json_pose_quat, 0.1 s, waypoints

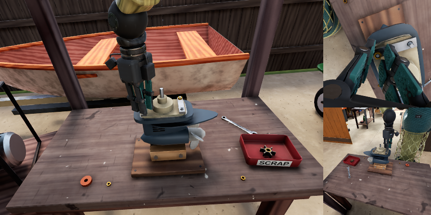R 655 -167 265, 0 0 -100, 92 -39 0, 18. Base. Camera 236 -330 553, 80 20 -56, 20 -98 -7
{"arm": {"position": [0.655, -0.167, 0.265], "rotation": [0.000, 0.832, 0.554, 0.000], "gripper": 0.018}, "base": [0.000, 0.000, 0.000]}

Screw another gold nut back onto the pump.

{"arm": {"position": [0.656, -0.166, 0.265], "rotation": [0.000, 0.750, 0.662, 0.000], "gripper": 0.017}, "base": [0.000, 0.000, 0.001]}
